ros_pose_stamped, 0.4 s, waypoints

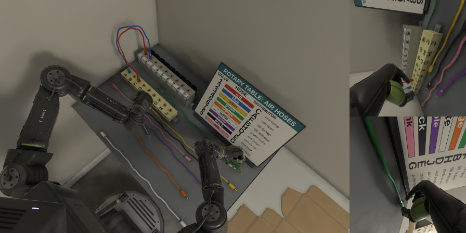R 646 -226 24, -5 -73 -68, 100 -6 0, 10, tips 15 29 124, 15 64 125, 6 44 74, -10 40 66, -22 39 59. L 522 294 118, 4 73 -68, -100 6 1, 12, tips 15 -28 124, 15 -66 125, 6 -44 74, -10 -40 66, -21 -39 60. Base. Camera 276 -167 1034, 30 28 -91, 70 -71 1
right_pose: {position: {x: 0.6457, y: -0.2262, z: 0.0236}, orientation: {x: 0.668, y: 0.627, z: -0.292, w: 0.275}}
right_gripper: {position: 0.0098}
right_thumb: {thumb_x: 0.0153, thumb_y: 0.0291, thumb_z: 0.1240}
right_index: {index_x: 0.0154, index_y: 0.0641, index_z: 0.1249}
right_middle: {middle_x: 0.0064, middle_y: 0.0438, middle_z: 0.0738}
right_ring: {ring_x: -0.0097, ring_y: 0.0401, ring_z: 0.0657}
right_little: {little_x: -0.0215, little_y: 0.0386, little_z: 0.0592}
left_pose: {position: {x: 0.5216, y: 0.2944, z: 0.1182}, orientation: {x: -0.629, y: 0.668, z: 0.275, w: 0.287}}
left_gripper: {position: 0.0124}
left_thumb: {thumb_x: 0.0149, thumb_y: -0.0276, thumb_z: 0.1239}
left_index: {index_x: 0.0153, index_y: -0.0665, index_z: 0.1252}
left_middle: {middle_x: 0.0059, middle_y: -0.0435, middle_z: 0.0744}
left_ring: {ring_x: -0.0101, ring_y: -0.0399, ring_z: 0.0658}
left_little: {little_x: -0.0215, little_y: -0.0389, little_z: 0.0596}
base: {forward: 0.0000, left: 0.0000, turn_left: 0.000}

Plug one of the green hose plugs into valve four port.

right_pose: {position: {x: 0.6451, y: -0.2269, z: 0.0096}, orientation: {x: 0.671, y: 0.626, z: -0.289, w: 0.273}}
right_gripper: {position: 0.0061}
right_thumb: {thumb_x: 0.0152, thumb_y: 0.0302, thumb_z: 0.1242}
right_index: {index_x: 0.0152, index_y: 0.0636, index_z: 0.1251}
right_middle: {middle_x: 0.0060, middle_y: 0.0435, middle_z: 0.0743}
right_ring: {ring_x: -0.0102, ring_y: 0.0402, ring_z: 0.0657}
right_little: {little_x: -0.0214, little_y: 0.0392, little_z: 0.0595}
left_pose: {position: {x: 0.5215, y: 0.2944, z: 0.1186}, orientation: {x: -0.629, y: 0.668, z: 0.274, w: 0.287}}
left_gripper: {position: 0.0126}
left_thumb: {thumb_x: 0.0148, thumb_y: -0.0277, thumb_z: 0.1239}
left_index: {index_x: 0.0145, index_y: -0.0664, index_z: 0.1250}
left_middle: {middle_x: 0.0058, middle_y: -0.0436, middle_z: 0.0746}
left_ring: {ring_x: -0.0101, ring_y: -0.0398, ring_z: 0.0657}
left_little: {little_x: -0.0216, little_y: -0.0389, little_z: 0.0593}
base: {forward: 0.0001, left: 0.0000, turn_left: 0.001}
